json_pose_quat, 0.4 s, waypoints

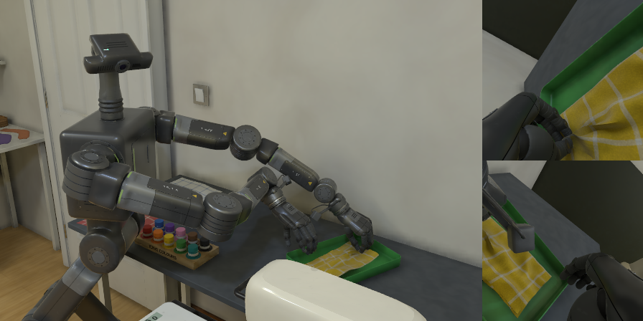R 530 51 97, 13 -8 -99, 84 -52 15, 70, tips 15 5 125, 21 89 126, 4 90 125, -12 90 121, -27 88 109. L 724 186 23, 21 18 -96, -83 56 -8, 0, tips 16 -42 123, 21 -56 125, 4 -54 124, -12 -50 122, -28 -52 109. Base. Camera 512 -1208 831, -12 93 -35, 99 13 0
{"right": {"position": [0.530, 0.051, 0.097], "rotation": [0.065, 0.870, 0.487, 0.038], "gripper": 0.070, "thumb": [0.015, 0.005, 0.125], "index": [0.021, 0.089, 0.126], "middle": [0.004, 0.090, 0.125], "ring": [-0.012, 0.090, 0.121], "little": [-0.027, 0.088, 0.109]}, "left": {"position": [0.724, 0.186, 0.023], "rotation": [0.136, -0.471, 0.871, 0.029], "gripper": 0.000, "thumb": [0.016, -0.042, 0.123], "index": [0.021, -0.056, 0.125], "middle": [0.004, -0.054, 0.124], "ring": [-0.012, -0.050, 0.122], "little": [-0.028, -0.052, 0.109]}, "base": [0.000, 0.000, 0.000]}

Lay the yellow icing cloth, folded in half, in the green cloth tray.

{"right": {"position": [0.530, 0.052, 0.097], "thumb": [0.015, 0.004, 0.125], "little": [-0.027, 0.092, 0.108]}, "left": {"position": [0.728, 0.182, 0.023], "rotation": [0.172, -0.471, 0.865, -0.024], "gripper": 0.005, "thumb": [0.015, -0.034, 0.124], "index": [0.021, -0.061, 0.125], "middle": [0.004, -0.060, 0.125], "ring": [-0.012, -0.060, 0.122], "little": [-0.029, -0.061, 0.109]}}
